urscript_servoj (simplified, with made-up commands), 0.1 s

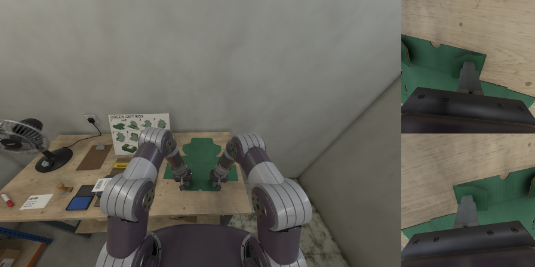R joints -12 30 48 85 32 18 -18, 408 -79 26, -1 17 -99, 2 99 17, 0. L joints -10 36 35 95 42 15 -31, 409 86 26, 0 -18 -98, 2 98 -18, 0. Torso joints 833. Base. Camera 28 1 814, 72 1 -69, 1 -100 0
right: servoj([-0.2049, 0.5187, 0.8320, 1.4889, 0.5596, 0.3214, -0.3093])
right: rq_move(255)
left: servoj([-0.1804, 0.6337, 0.6094, 1.6638, 0.7264, 0.2693, -0.5488])
left: rq_move(255)
set_torso([0.833])
set_base([0.000, 0.000, 0.0000])

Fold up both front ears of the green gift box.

right: servoj([-0.1582, 0.4550, 0.8116, 1.5471, 0.5110, 0.3500, -0.3047])
right: rq_move(254)
left: servoj([-0.1306, 0.5831, 0.5709, 1.7271, 0.6524, 0.2956, -0.5213])
left: rq_move(254)
set_base([0.000, 0.000, 0.0004])
